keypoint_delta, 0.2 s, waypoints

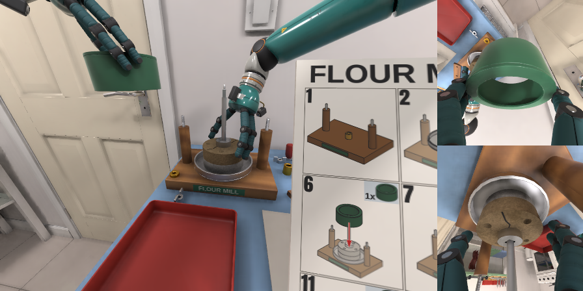R 19 149 356, -41 88 -25, 52 -1 -85, 126, tips 0 -73 145, 12 71 147, -12 71 147. L -206 -37 354, 38 86 33, -66 0 75, 126, tips 0 73 145, 12 -69 147, -12 -70 147. Base. Head -14 24. Camera 1066, 0 41 91, 100 0 0

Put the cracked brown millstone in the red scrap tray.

R500509500505500491495501509t500506500i500495500m500495500 L500499500510501488490501511t500460506i500533504m500537504 B500500500
